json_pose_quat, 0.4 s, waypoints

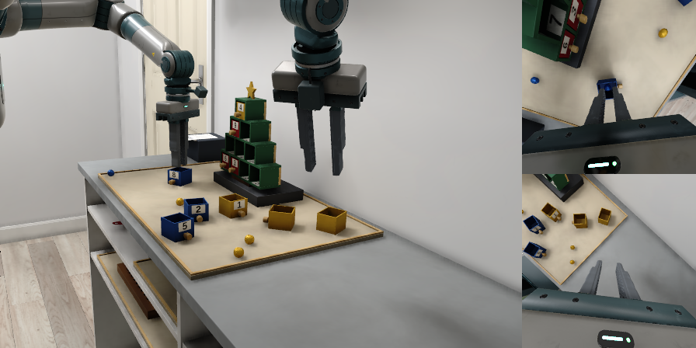R 562 -439 207, 31 22 -93, 58 -82 0, 34. L 551 176 72, 1 -1 -100, -85 -52 0, 18. Base. Camera 85 -1043 395, 49 83 -26, 86 -50 3
{"right": {"position": [0.562, -0.439, 0.207], "rotation": [0.058, -0.936, -0.296, -0.182], "gripper": 0.034}, "left": {"position": [0.551, 0.176, 0.072], "rotation": [0.001, 0.872, -0.489, 0.004], "gripper": 0.018}, "base": [0.000, 0.000, 0.000]}

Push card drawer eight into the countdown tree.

{"right": {"position": [0.562, -0.438, 0.207]}, "left": {"position": [0.525, 0.163, 0.077], "rotation": [0.021, 0.969, -0.226, 0.095]}}
